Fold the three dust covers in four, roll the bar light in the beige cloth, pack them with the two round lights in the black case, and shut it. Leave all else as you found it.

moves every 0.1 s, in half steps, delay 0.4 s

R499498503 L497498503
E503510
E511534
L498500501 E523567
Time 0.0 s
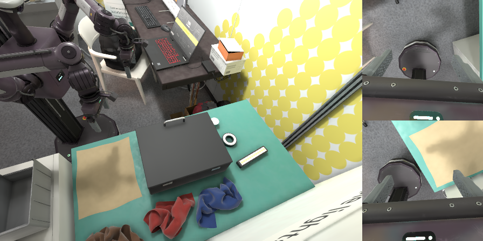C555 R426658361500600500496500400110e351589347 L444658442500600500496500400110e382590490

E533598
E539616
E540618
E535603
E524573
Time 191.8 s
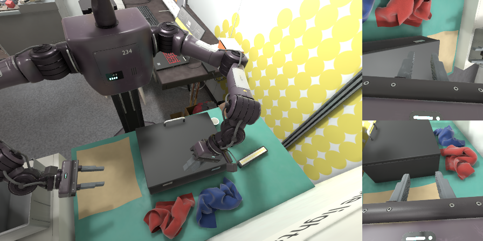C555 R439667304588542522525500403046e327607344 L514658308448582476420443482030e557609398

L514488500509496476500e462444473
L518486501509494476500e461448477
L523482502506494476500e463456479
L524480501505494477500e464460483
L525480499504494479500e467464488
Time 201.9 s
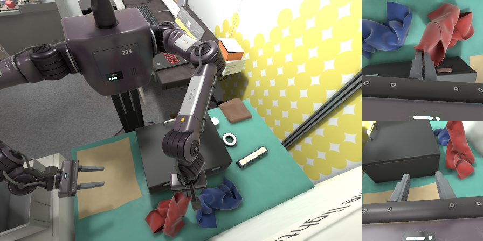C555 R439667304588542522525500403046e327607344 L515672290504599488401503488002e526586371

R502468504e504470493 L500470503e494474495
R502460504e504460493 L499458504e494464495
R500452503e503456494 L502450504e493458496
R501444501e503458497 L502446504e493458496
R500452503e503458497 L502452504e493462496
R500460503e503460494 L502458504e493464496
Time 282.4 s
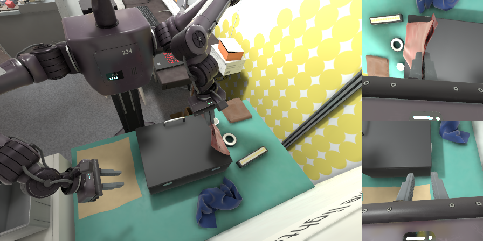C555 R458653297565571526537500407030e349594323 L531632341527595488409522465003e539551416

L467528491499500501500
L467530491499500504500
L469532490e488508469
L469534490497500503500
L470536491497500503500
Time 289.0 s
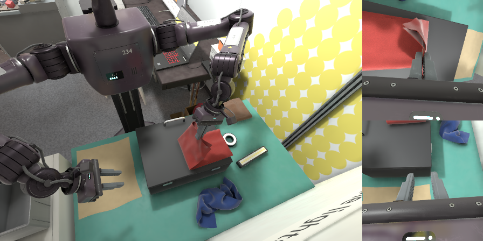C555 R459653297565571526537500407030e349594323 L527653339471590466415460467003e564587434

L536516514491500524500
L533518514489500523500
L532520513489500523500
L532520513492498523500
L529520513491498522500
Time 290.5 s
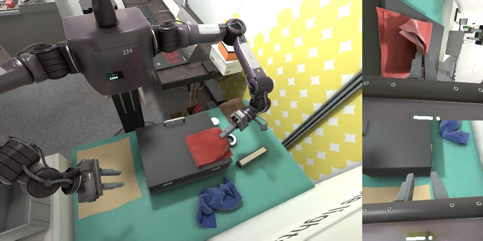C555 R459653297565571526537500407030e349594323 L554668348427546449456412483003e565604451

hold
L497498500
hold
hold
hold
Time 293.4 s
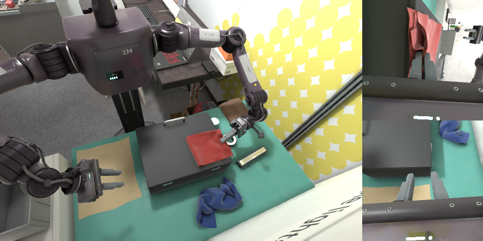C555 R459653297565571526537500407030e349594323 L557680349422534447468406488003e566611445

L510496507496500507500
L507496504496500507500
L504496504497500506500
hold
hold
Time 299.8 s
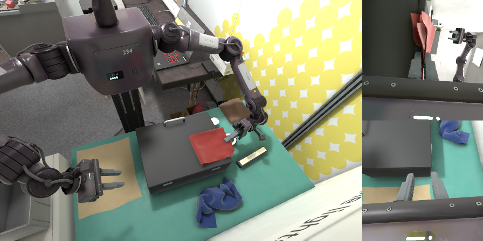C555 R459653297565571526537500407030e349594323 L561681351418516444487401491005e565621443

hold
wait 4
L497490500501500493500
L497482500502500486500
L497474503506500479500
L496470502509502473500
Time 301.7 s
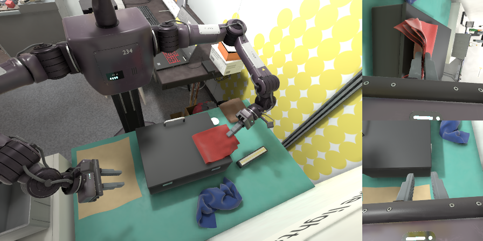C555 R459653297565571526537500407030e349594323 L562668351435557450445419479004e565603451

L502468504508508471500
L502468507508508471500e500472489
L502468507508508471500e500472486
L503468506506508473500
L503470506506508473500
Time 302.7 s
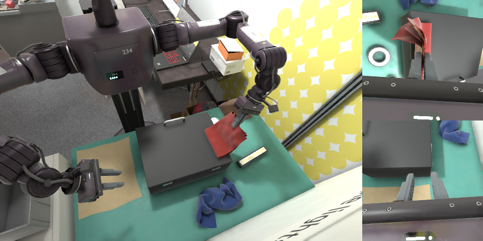C555 R459653297565571526537500407030e349594323 L564653353468588466411460480004e564595449

L506486508508508471500e495472487
L505494510506510473500e494474489
L505498510502514474500
L506500511496518477500
L510504515495522479500
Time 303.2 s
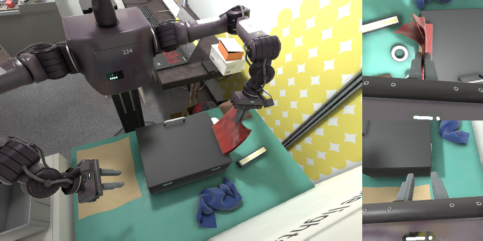C555 R459653297565571526537500407030e349594323 L566646355494597475401490486004e563587445

L513506518494522480500
L518510522495522482500
L521512525497522480500
L521514528495522479500
L522514529495522479500
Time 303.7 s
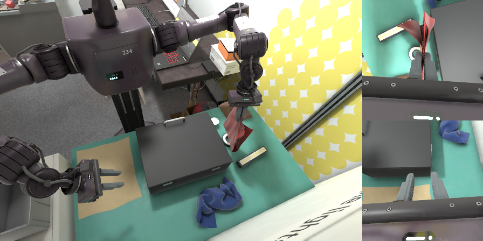C555 R459653297565571526537500407030e349594323 L568647358510596474401511500004e563588448

L525516532495522479500
L525516535495522479500
L527518536497522480500
L527516536497520480500e475552550
L527516536495522479500e465548555
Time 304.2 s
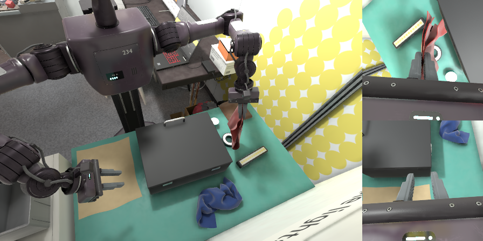C555 R459653297565571526537500407030e349594323 L574651364522592466407530520004e562599459

L528516537495522479500e459546555
L527514536494522480500e455538554
L524514536495522482500e452532554
L521512536495526487500e455526543
L518514536497530494500e461524532
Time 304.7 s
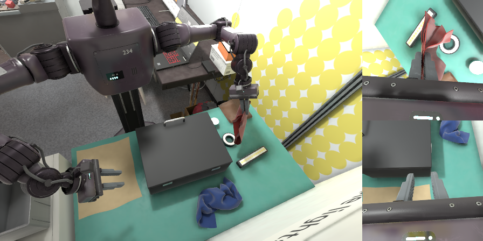C555 R459653297565571526537500407030e349594323 L582656374531585457420548537004e555615474

L520514538497530497500
L520514540496530496500
L518514542494530497500
L518514545497530497500
L520514546497530497500e495480511
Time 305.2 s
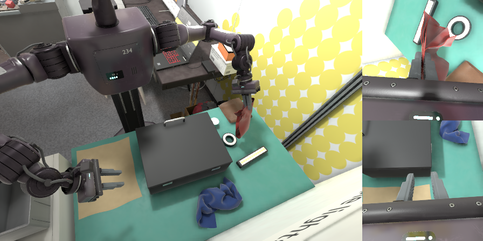C555 R459653297565571526537500407030e350594323 L589660384530579446438559552004e542625487

L521514547497530497500
L523514549497530497500
L521514547497528497500
L515510539500522497500
L511506529500516497500e513470498
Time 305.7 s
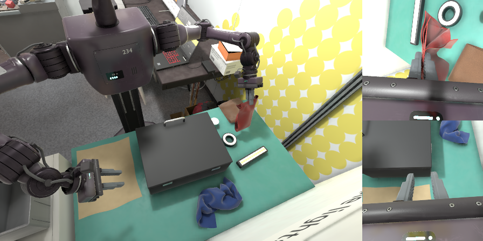C555 R459653297565571526537500407030e350594323 L595665395514576437456562565004e536626492

L505502515499510499500e508474500
hold
hold
hold
hold
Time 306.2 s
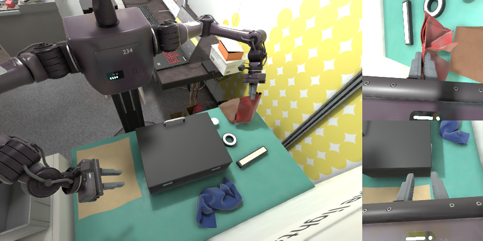C555 R459653297565571526537500407030e350594323 L601668407500575433474564572004e537619493

hold
hold
hold
hold
hold
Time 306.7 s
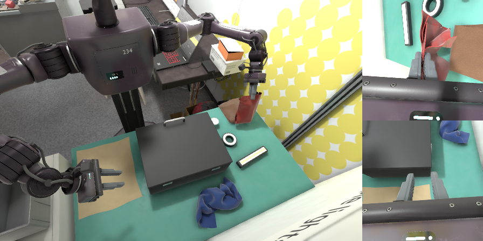C555 R459653297565571526537500407030e350594323 L601669407499574433475565572004e538618493

hold
hold
hold
hold
hold
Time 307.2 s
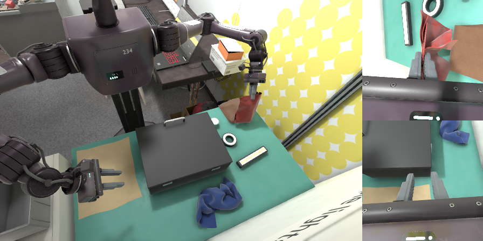C555 R459653297565571526537500407030e350594323 L601669407500574433475565572004e538618493

hold
hold
L497498500503494500500
L496498499506484503500
L494496497506476505500
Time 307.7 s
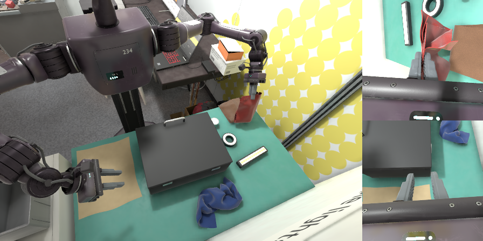C555 R459653297565571526537500407030e350594323 L601669407500574433475565572004e538618493

L494494497507470507500
L494494500509468508500
L496496499512468508500
L496496499512468508500
L496496499509468508500e507484498
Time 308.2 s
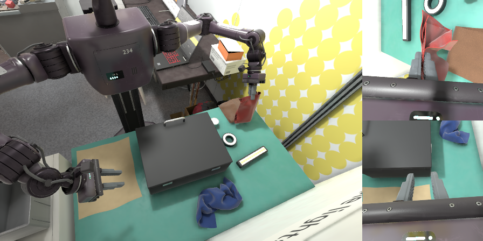C555 R459653297565571526537500407030e350594323 L601669407506577437463561570004e536619494

L494496500509468508500
L494496500512468508500e515478492
L494496500512466508500
L496496499509466508500e519476488
L497496500506468508500
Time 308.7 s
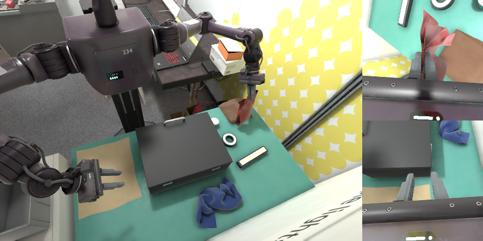C555 R459653297565571526537500407030e350594323 L600668406518584448437550560004e536618494

L496498502505468510500e518476487
L496496502502466513500e518470487
L496498499500466511500
L496496499500466511500e518478487
L496494499500468511500
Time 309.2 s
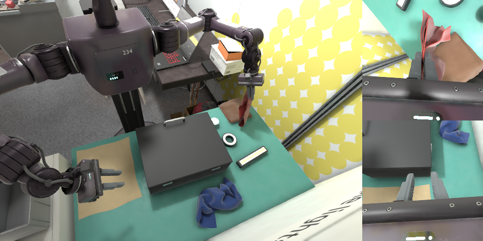C555 R459653297565571526537500407030e350595323 L600667406525589462418540540004e540613492

Re503502497 L494498500500468511500e516478482
L497496500502466510500
L496498502502466510500e518480478
L496498502500466511500
L496496502500466511500e516484480
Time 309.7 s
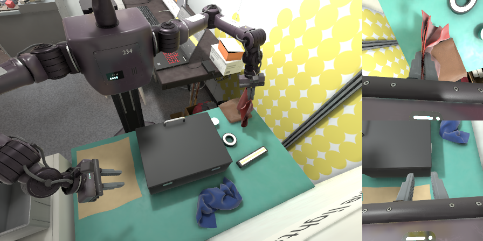C555 R459653297565571526537500407030e350594323 L599667406525592471405530512004e544607489

L497496500500466511500
L496498502500468511500e516490480
L496498502499468510500e512486484
L496500502495468511500
L497498500489468512500e500484497
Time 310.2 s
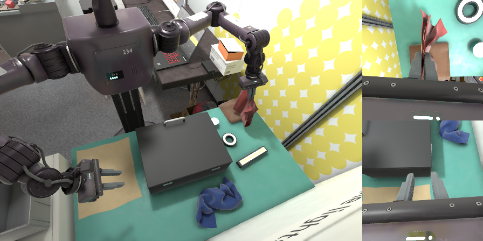C555 R459653297565571526537500407030e349595323 L599667406523596481404518477004e549601483

L499498501489468512500
L499498504489470512500e497484500
L499498501486470512500
L499498501488470510500e496486502
L501498501489468512500
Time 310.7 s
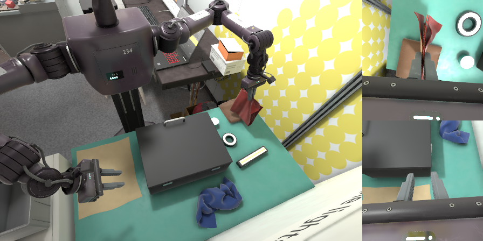C555 R459653297565571526537500407030e349595323 L599667406517597482415506448004e550597482

L500500503489468512500
L500500503486470512500
L500498503486470512500
L500498503489468512500
L499500501489468512500
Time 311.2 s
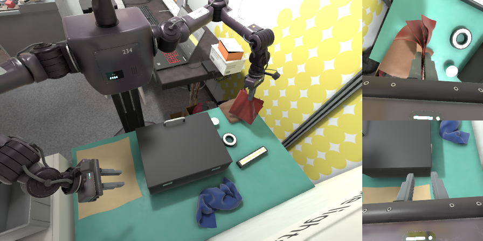C555 R459653297565571526537500407030e349595323 L599667406513596476432491427004e548594483

L497500500486470509500
L497498500485470505500
L499496501483470501500
L499498501483470501500
L499500501483470501500
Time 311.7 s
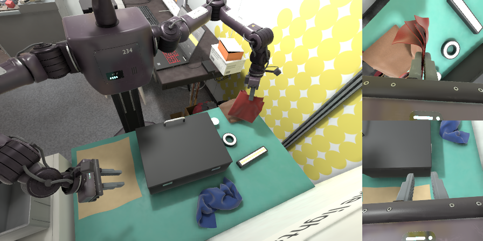C555 R459653297565571526537500407030e350595323 L600668406511594468462474411004e545594486

L500500503483470501500e478514521
L500498503483468501500
L500498503480468501500
L499500504482470499500
L497500506483470501500
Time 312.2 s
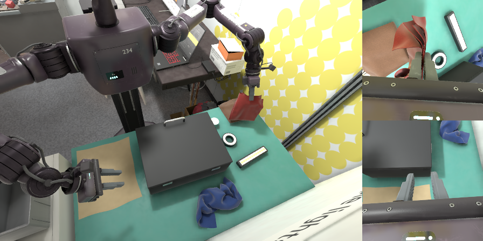C555 R459653297565571526537500407030e350595323 L600668406520589459486461409004e540594491

L499500507483470501500
L500500506483470501500
L499500504486476500500
L499498504490484499500
L497498503494492500500
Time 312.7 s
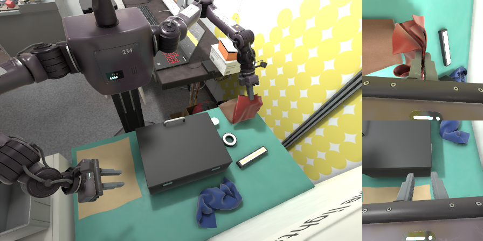C555 R459653297565571526537500407030e350595323 L601668407533581452513446417004e532597497

hold
hold
L499498501
hold
hold
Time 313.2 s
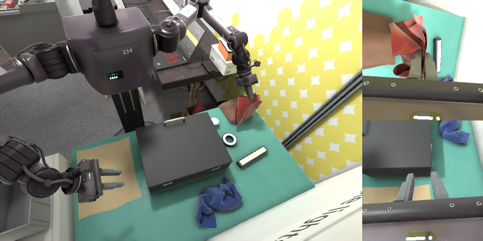C555 R459653297565571526537500407030e350595323 L601669408541577451526439426004e528599500

hold
hold
hold
hold
L497498500506502500500
L497498500513506501500
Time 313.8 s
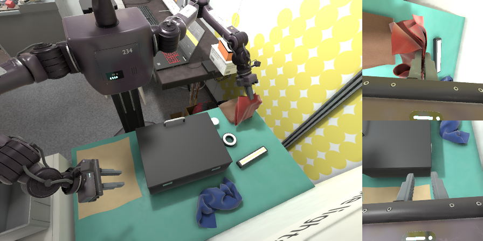C555 R459653297565571526537500407030e350595323 L601669408541577451526439425004e528599500

L499500499518510501500
L499500499523514502500
L499498499527516503500e543498472
L499498499527516503500
L500498500527514503500
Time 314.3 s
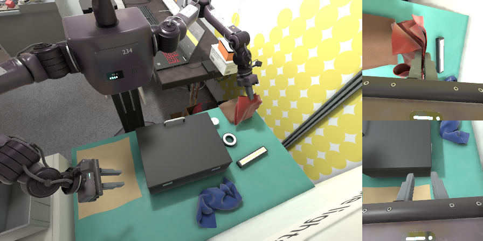C555 R459653297565571526537500407030e350595323 L601669408539580454523444421004e530598499

L499498501528514502500
L497496500528516502500
L497498500527516503500
L499498499527516503500
L500496500526516502500
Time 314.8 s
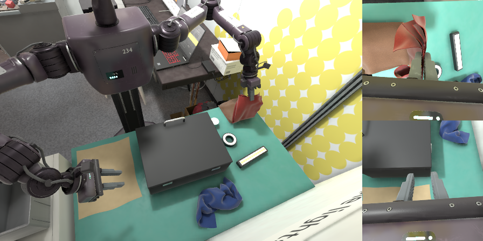C555 R459653297565571526537500407030e350594323 L601669407531591471512466407004e540597491

L500496500521512501500
L499496501518510501500e523500467
L497496503517510502500e519484468
L497498503516508501500e517478467
L500498500513508501500e515476470
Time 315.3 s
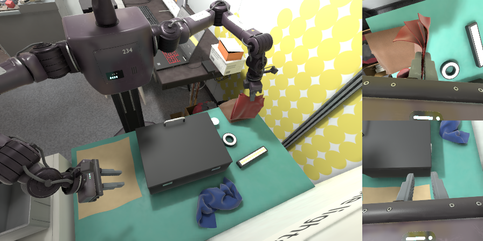C555 R459653297565571526537500407030e350594323 L602669407525596490497490401004e551598480

L497498500510506501500e511484477
hold
hold
hold
hold
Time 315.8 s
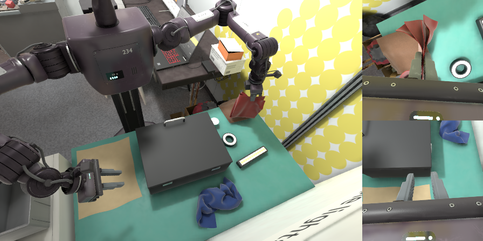C555 R459653297565571526537500407030e349595323 L602668407523597502489504401004e555594472

hold
hold
hold
hold
hold
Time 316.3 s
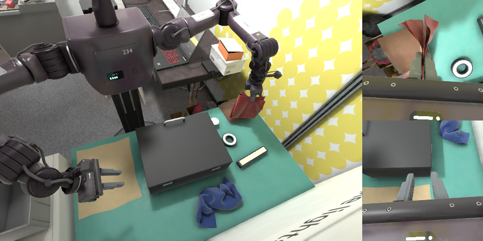C555 R459653297565571526537500407030e349595323 L602668407523597502489505401004e556592471

hold
L499498501
hold
hold
hold
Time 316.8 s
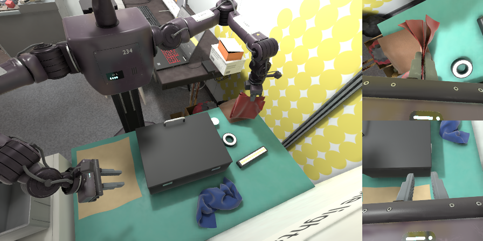C555 R459653297565571526537500407030e349595323 L602668407523597502489505401004e556592471

hold
hold
hold
hold
hold
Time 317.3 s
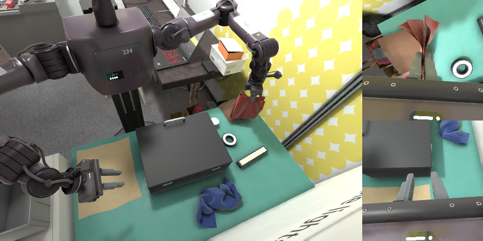C555 R459653297565571526537500407030e349595323 L602668407523597503489505401004e556593471

hold
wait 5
L497506500
L497516500497502500500e500492497
L500526500494502500500e496484502
L501530501494500500500
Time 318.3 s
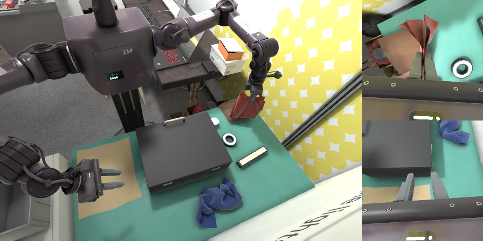C555 R459653297565571526537500407030e349595323 L602668407523597503489505401004e556593471

L502528504492498500500
L503524508492498500500
L501516520492498500500
L500512530490496502500
L498512534490494502500
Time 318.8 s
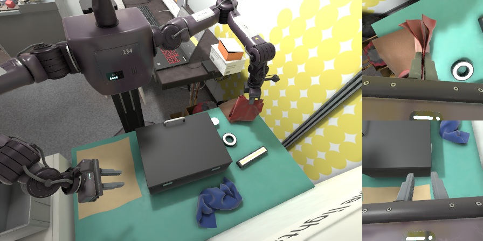C555 R459653297565571526537500407030e349595323 L603676406523597498489500401004e555590472

L498514534492494500500
L498518531496494499500
L498520528499494499500
L497520527500494500500
L495520528500494500500
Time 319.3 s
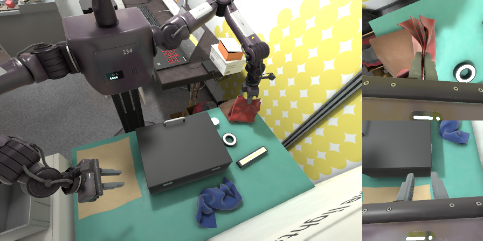C555 R459653298565571526537500407030e349595323 L603680414522597491493492401004e549583477

L494522527500492500500
L492522526499492499500
L491522524499492499500
L489522523500490500500
L485522522500488500500
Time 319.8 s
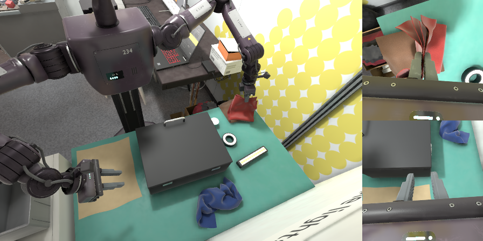C555 R459653297565571526537500407030e350595323 L603687421522597492500492400004e548581478

L482522522500488500500
L482522522500488500500
L481522523500488500500
L479520522496486499500
L479518519491484497500
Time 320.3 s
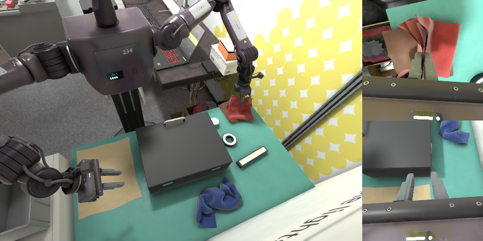C555 R459653297565571526537500407030e350595323 L600693427523597493508491401004e547581479

L478518518489484498500
L478516518486486498500
L482512513489488498500
L486508509491492497500
L492504506496496499500
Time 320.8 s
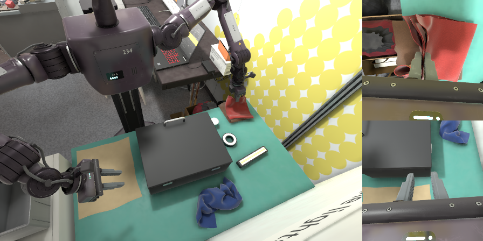C555 R459653297565571526537500407030e350595323 L595699432525597493522487403004e545580480

hold
hold
hold
hold
L497500503496498499500
